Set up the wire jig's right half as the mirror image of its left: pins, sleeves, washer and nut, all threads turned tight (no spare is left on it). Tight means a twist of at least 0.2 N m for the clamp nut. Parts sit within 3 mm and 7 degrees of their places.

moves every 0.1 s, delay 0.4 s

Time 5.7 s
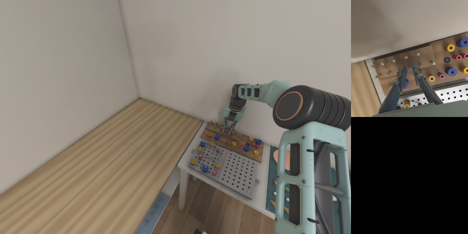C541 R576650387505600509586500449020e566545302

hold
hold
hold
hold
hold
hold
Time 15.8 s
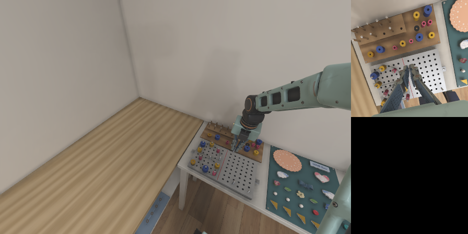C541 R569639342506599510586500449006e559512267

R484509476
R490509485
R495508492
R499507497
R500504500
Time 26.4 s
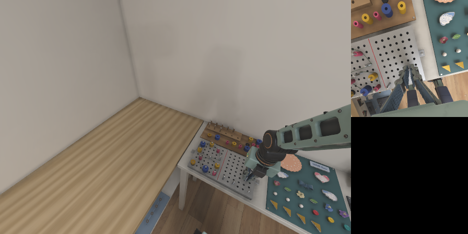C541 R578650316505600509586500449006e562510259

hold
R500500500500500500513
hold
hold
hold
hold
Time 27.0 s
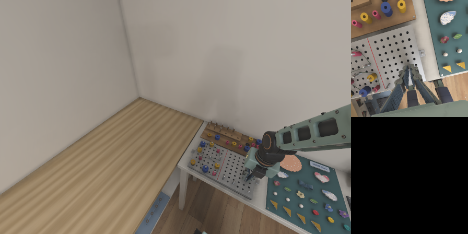C541 R578651316505600509586500449008e563510259

hold
hold
hold
hold
hold
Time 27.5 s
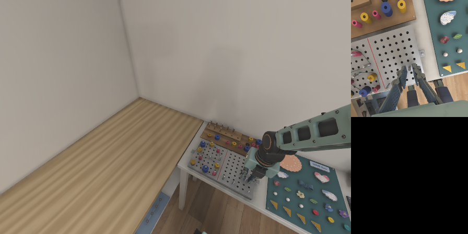C541 R578651316505600509586500449020e563510259

R500487500
R499474503
R497471518
R496478535
R494487546
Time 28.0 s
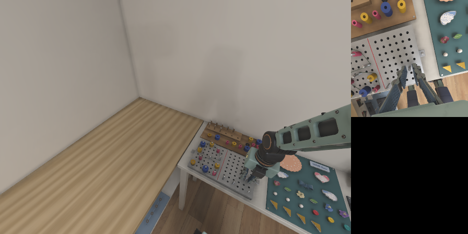C541 R578647316505600509586500449020e562509258

R493493550
R493496551
R494497552
R494499551
R493500551
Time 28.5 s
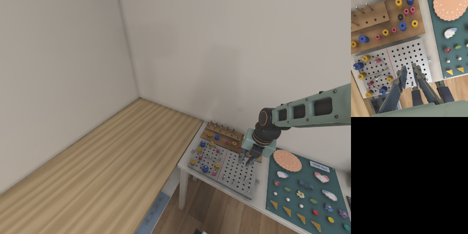C541 R575638337505600508586500449020e562511263

R493501551
R494502550e505527533
R494503551
R494505550
R494506545
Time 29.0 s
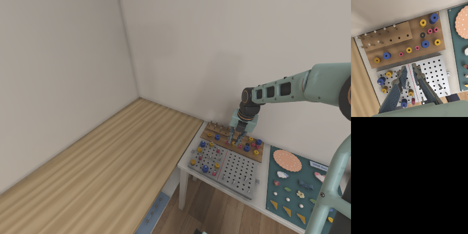C541 R572638362505600508586499449020e564523282

R495507538
R497508527
R498508518
R500506509
R500505503
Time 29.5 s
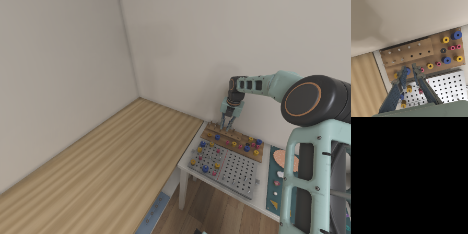C541 R569641387505600507586499449020e563540299

hold
R500501500
hold
hold
R500510500
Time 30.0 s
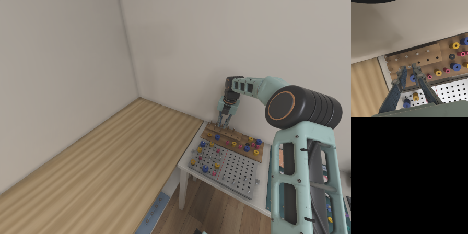C541 R568644392505600508586500449020e563546303

R500518500
R500517500
R500509500
hold
hold
R500500500500500500480
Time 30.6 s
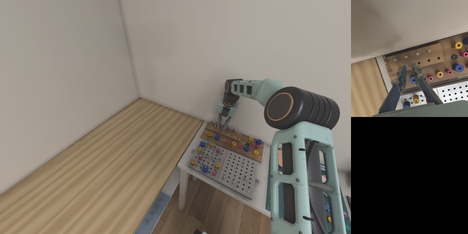C541 R569649392505600508586500449020e563548304

hold
hold
hold
hold
hold
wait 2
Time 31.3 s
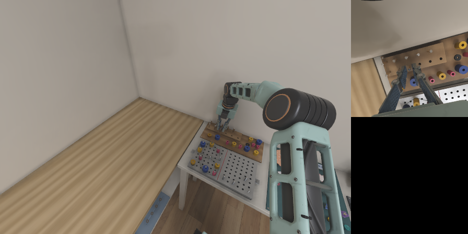C541 R569650392505599509586500449017e563548305

hold
hold
R500486500
R500474497
R497472482
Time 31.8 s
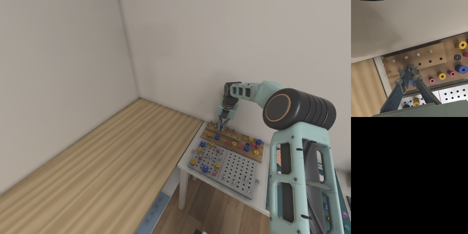C541 R569650392505599509586500449006e563548304

R495479464
R493486453
R492493449
R493499449
R493501449
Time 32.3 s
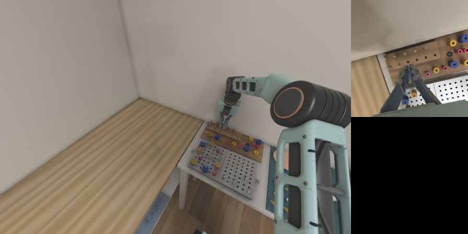C541 R567639381506599509586500449006e563537297

R493502449
R493503449
R493505448
R493507450
R493509456
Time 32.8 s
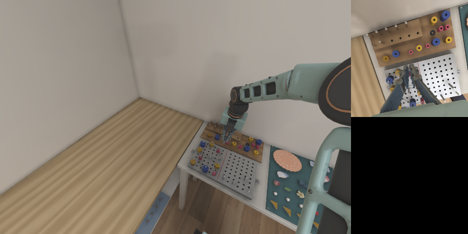C541 R564639357505599510586500449006e560519278

R495509463
R497510473
R498509483
R499508492
R499506498
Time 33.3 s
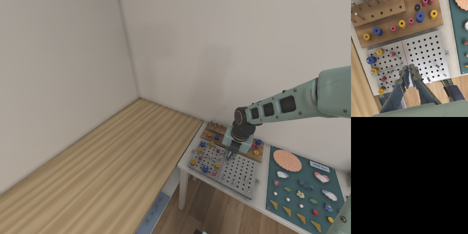C541 R560643331505599509586500449006e556510264

hold
R500501500
hold
hold
hold
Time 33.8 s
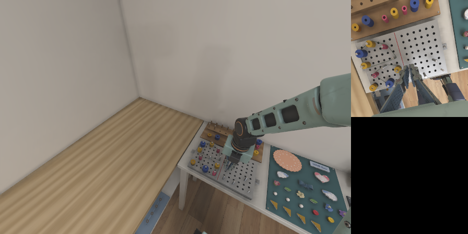C541 R559646327505600508586500449006e555510263

R500501500
hold
R500502500
R500504500
R500505500
R500506500
R500506500
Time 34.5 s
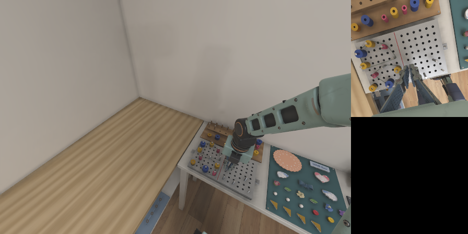C541 R559647327505600509586500449006e555510264

R500506500
R500505500
R500503500
hold
hold
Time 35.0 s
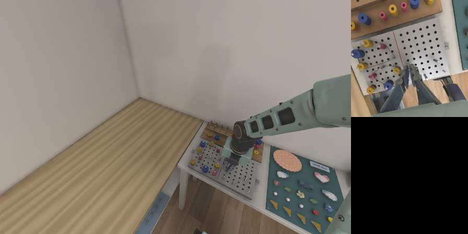C541 R559650327505600509586500449006e556512266

R500500500500500500513
hold
hold
hold
hold
hold
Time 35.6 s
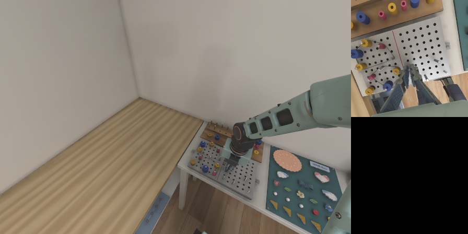C541 R559651327505600508586500449016e556512267

hold
hold
hold
R500486500
R500472503
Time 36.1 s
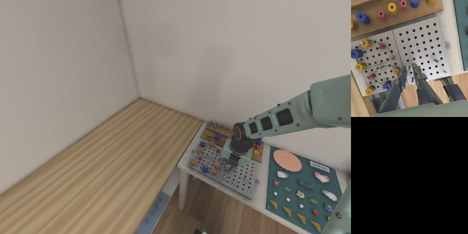C541 R559651327505600508586500449020e556512267

R500471520
R501479539e507506512
R501488550e511514525
R501493553
R500497553
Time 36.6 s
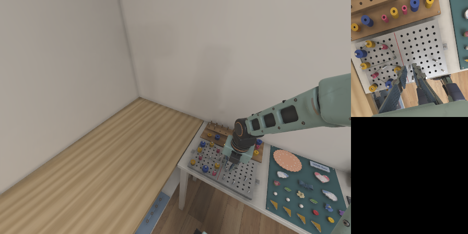C541 R559643329505599509586500449020e555510263

R501498555
R502500555
R502501554
R501502554
R501504553
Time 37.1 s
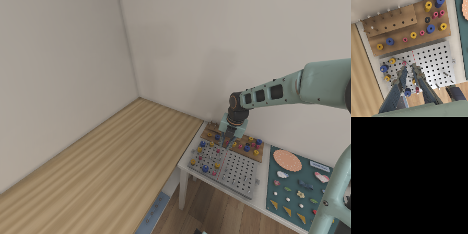C541 R560637356505600508586500449020e560520280

R501506548
R501508541
R501508529
R501508520
R500507510
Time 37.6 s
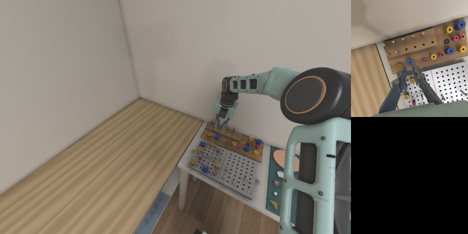C541 R561639387505600507586499449020e560539300

R500506504
hold
R500501500
hold
hold
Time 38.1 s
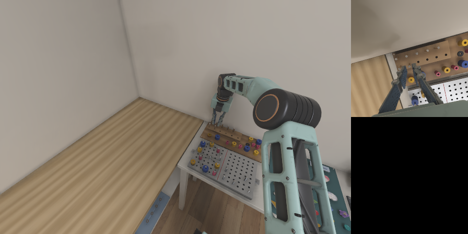C541 R561643396505600508586499449020e558550306

hold
R500509500
R500518500
R500517500
R500509500
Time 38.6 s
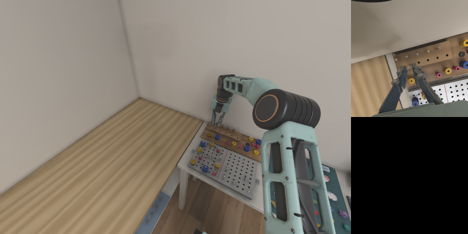C541 R561644397505599509586500449020e558549306

R500503500
hold
hold
R500500500500500500480
hold
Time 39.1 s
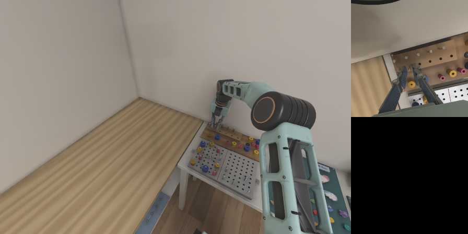C541 R561650397505600508586500449020e558552308

hold
hold
hold
hold
hold
hold
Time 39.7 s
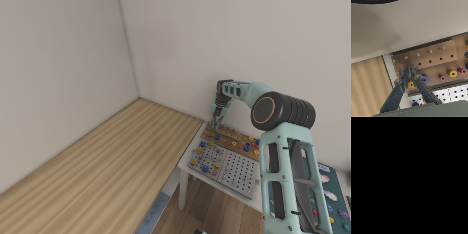C541 R561650397505600508586500449007e558552308

R500485500
R500472496
R503471479
R506480460
R508488449
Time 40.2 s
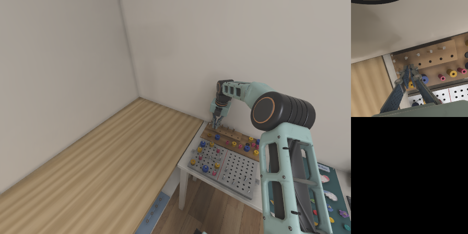C541 R561648396505600508586500449006e558551307

R508494445
R508499445e508466463
R508501444
R509503444
R508504446
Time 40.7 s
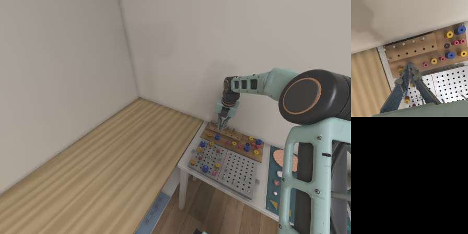C541 R564638376506599510586500449006e561530291

R508505446
R509506447
R508508451
R506509459
R504510471
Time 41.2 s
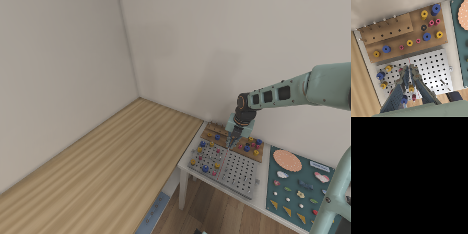C541 R569640343505599509586500449006e562515271

R503510482
R502508491
R501506497
hold
R500501501
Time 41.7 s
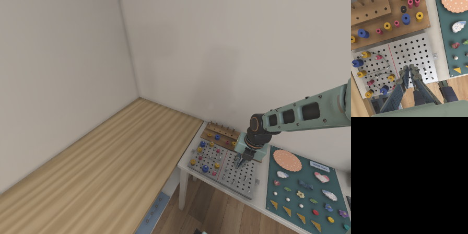C541 R571645327505599509586500449006e561510262

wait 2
R500501500
hold
R499502500
R499504500
R500506500
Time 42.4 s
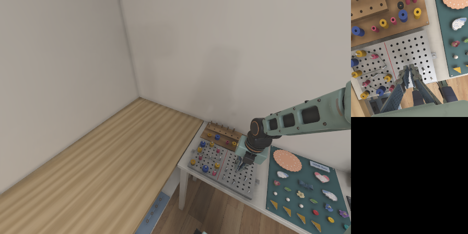C541 R572646326505600508586500449006e561511263

R500506500
R500505500
R500505500
R500505500
R500504500
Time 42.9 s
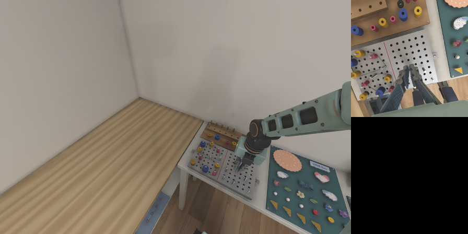C541 R572648326505600508586500449006e562512264

hold
hold
R500500500500500500513
hold
hold
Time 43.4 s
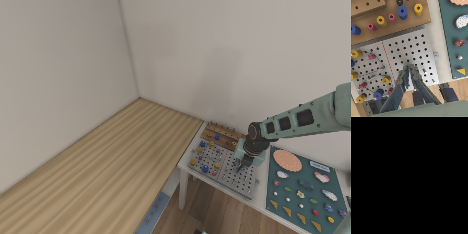C541 R572651326505600508586500449006e562513266

hold
hold
hold
R500487500
R499474503
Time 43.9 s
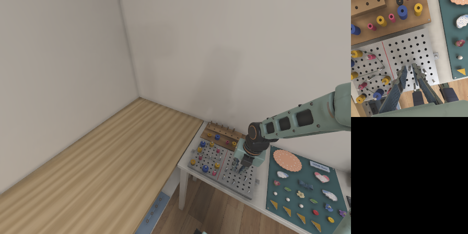C541 R572651326505600508586500449020e562513266

R496471517
R491479534
R488487546
R488492549
R488496551
R488498550
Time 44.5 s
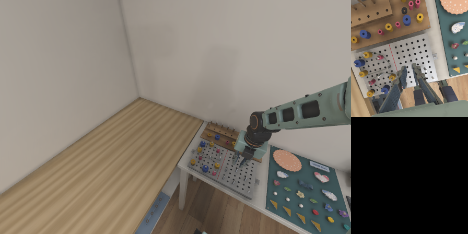C541 R569639336505600508586500449020e560511263

R487499551
R487500551
R488501550
R488502549
R488503550
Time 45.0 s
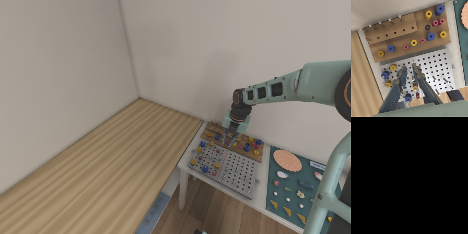C541 R563637361505600508586499449020e561521281

R488504550
R490506544
R491507538
R493508528
R496508518
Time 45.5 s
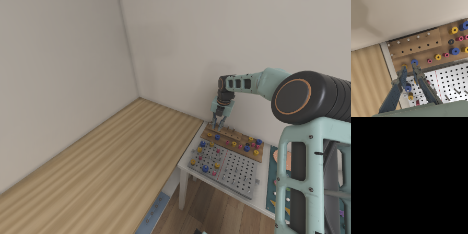C541 R556639390505600507586499449020e557540300

R499506509
R500505503
hold
R500501500
hold
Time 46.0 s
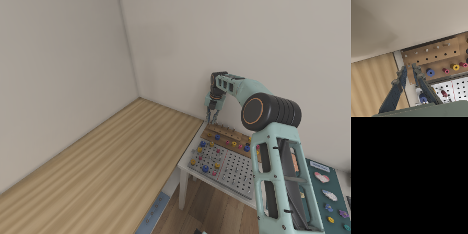C541 R553643401505600508586499449020e553554310

hold
hold
R500509500
R500517500
R500517500
R500510500
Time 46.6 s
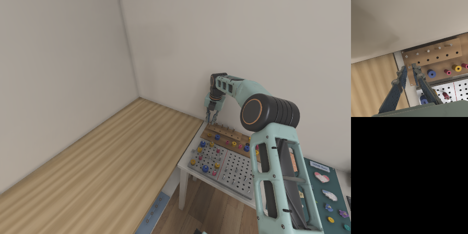C541 R553644401505599509586500449020e553554310

hold
hold
hold
R500500500500500500480
hold
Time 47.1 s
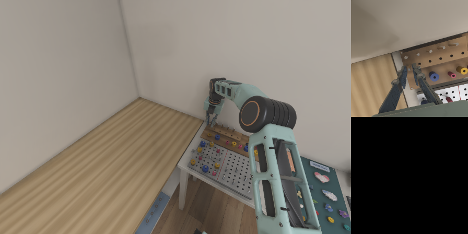C541 R553650401505600508586500449020e553556311

hold
hold
hold
hold
hold
hold
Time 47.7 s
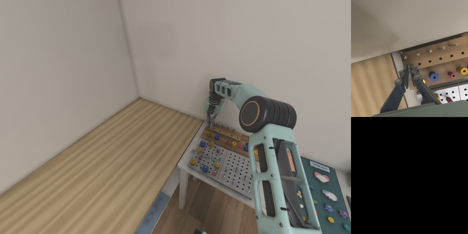C541 R553650401505599508586500449007e553556311

R499487500
R501474498e505489494
R507472484e511473484
R515480468
R519487458
R520493455
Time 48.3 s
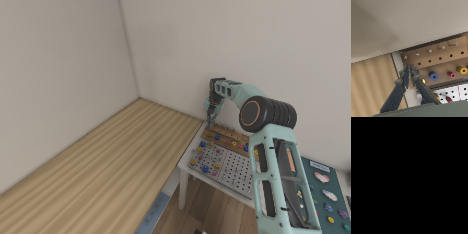C541 R553646401505599509586500449007e554554309

R521498454
R520499454
R520500454
R520501454
R521502453
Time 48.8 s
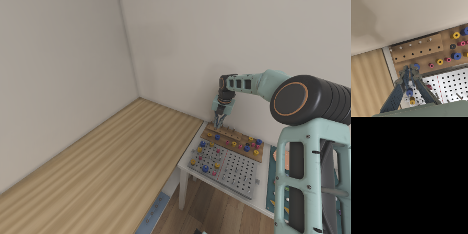C541 R563638379505599510586500449006e562532293

R521502454
R521503455
R522504454
R522505453
R520506455
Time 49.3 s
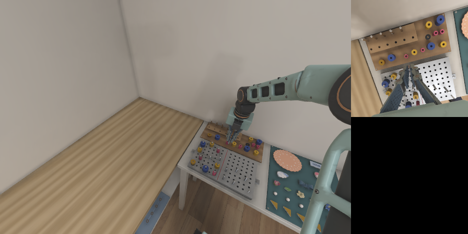C541 R573639357505599509586500449006e565519276

R518507461
R515508467
R511509475
R507508484
R504507493
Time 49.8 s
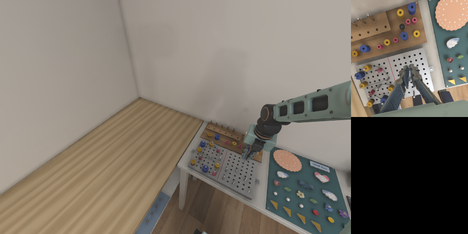C541 R584641332505599509586500449006e566512262

R501506498
hold
R500501500
hold
hold
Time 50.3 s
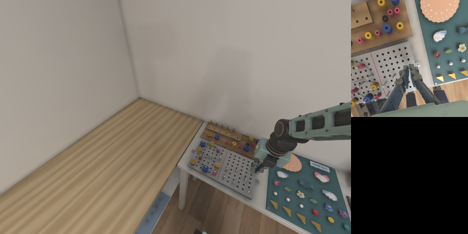C541 R589646322505600508586500449006e567512260

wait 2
R500501501
R500502501
R500504500
R500505500
R500506500
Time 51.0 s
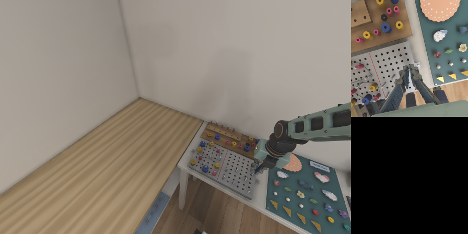C541 R589646322505600508586500449006e568512260

R500506499
R500508499
R500509500
hold
hold
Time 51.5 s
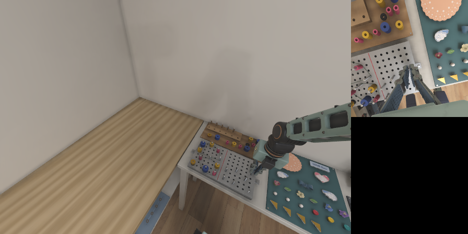C541 R589649322505600509586500449006e568512261

R500500500500500500513
hold
hold
hold
hold
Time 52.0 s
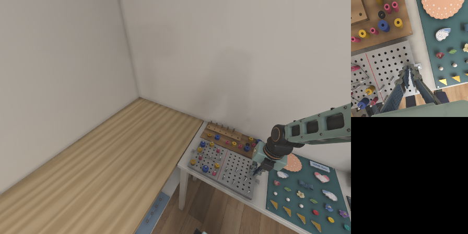C541 R589651322505600508586500449008e569513263

hold
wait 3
R500486500
R500474503
R500472519502500499500
R500478537503500499500
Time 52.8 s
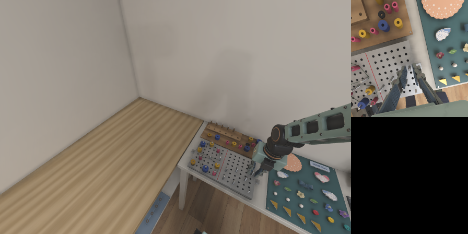C541 R589651322505600508586500449020e569513263

R499486549503500498500
R499492552503500498500e508513524
R500496553503500498500
R500498552503500498500
R499499552504500498500
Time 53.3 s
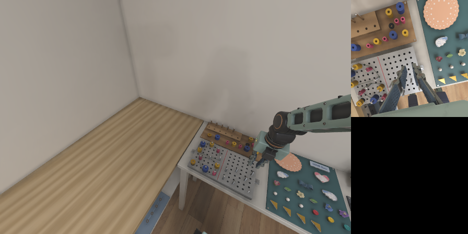C541 R589639333506599511586500449020e567513263

R500500553504500498500
R501502553504500498500
R500504553504500498500
R500506546504500498500
R500508539504499498500
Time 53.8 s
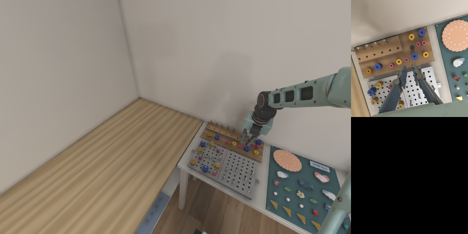C541 R588637362510598516586500449020e570523279

R500508528
R500508517502500499500
R501507508
R500506503
R500504501501500500500
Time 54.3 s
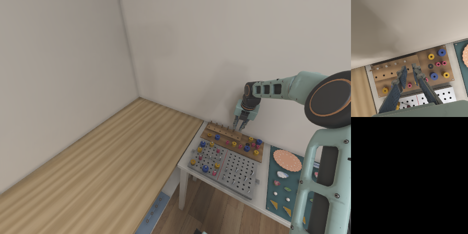C541 R588641388513597521587500450020e569536294

hold
hold
hold
R500510499
R499519499
